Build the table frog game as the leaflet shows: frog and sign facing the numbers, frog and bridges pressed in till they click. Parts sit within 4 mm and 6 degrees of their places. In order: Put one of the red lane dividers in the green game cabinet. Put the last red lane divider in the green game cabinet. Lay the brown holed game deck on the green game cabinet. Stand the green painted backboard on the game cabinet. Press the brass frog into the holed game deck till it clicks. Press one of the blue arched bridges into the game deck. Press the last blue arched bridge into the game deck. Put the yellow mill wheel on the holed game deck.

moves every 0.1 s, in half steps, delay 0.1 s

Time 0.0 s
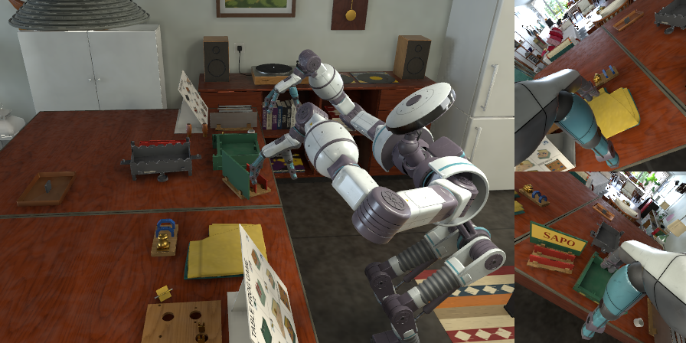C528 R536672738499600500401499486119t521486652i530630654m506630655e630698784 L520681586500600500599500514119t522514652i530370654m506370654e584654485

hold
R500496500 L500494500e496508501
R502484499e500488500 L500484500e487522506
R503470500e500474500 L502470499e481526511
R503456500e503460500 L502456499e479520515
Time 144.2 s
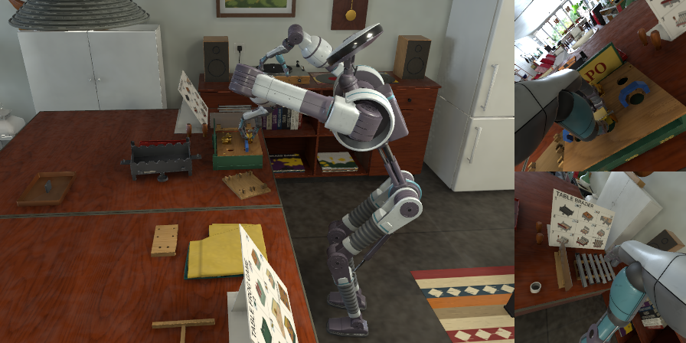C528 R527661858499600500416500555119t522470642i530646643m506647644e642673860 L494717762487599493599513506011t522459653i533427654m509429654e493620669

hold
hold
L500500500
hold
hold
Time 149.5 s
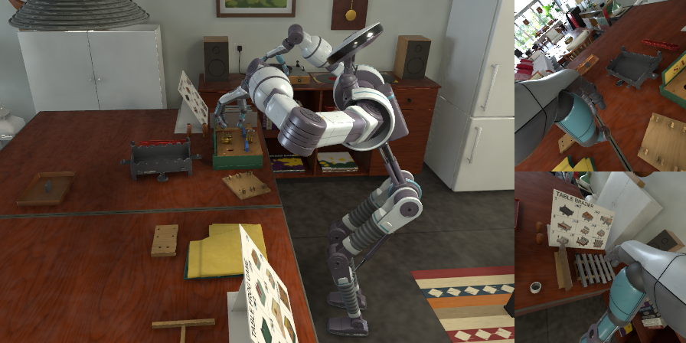C528 R527661858499600500416499555119t522470642i530646643m506647644e643673860 L479661661500600501599500484037t521471653i534414654m509414655e537621546

hold
hold
hold
hold
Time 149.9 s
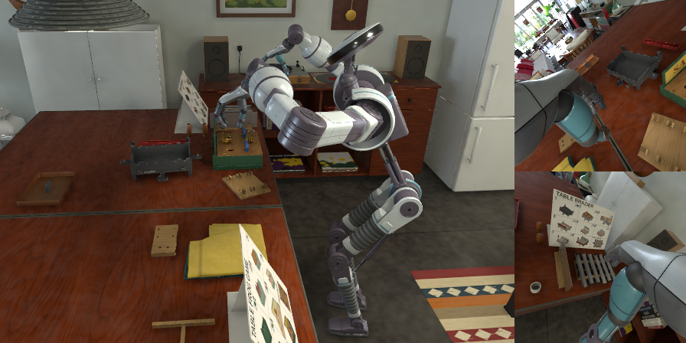C528 R527661858499600500416500555119t522470642i530646643m506647644e643673860 L479661661500600500599500484037t521471653i534414654m509414655e537621546

hold
hold
hold
hold
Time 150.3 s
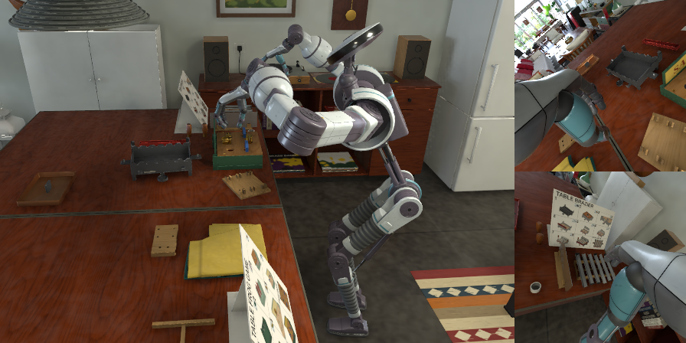C528 R527661858499600500416500555119t522470642i530646643m506647644e643673860 L479661661500600500599500484037t521471653i534414654m509414655e537621546

hold
hold
hold
hold
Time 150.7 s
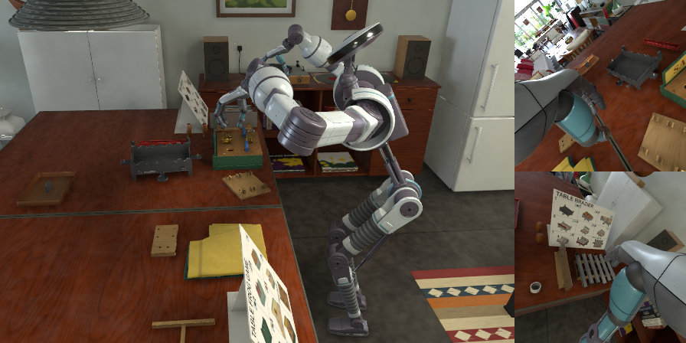C528 R527661858499600500416500555119t522470642i530646643m506647644e643673860 L479661661500600500599500484037t521471653i534414654m509414655e537621546

done
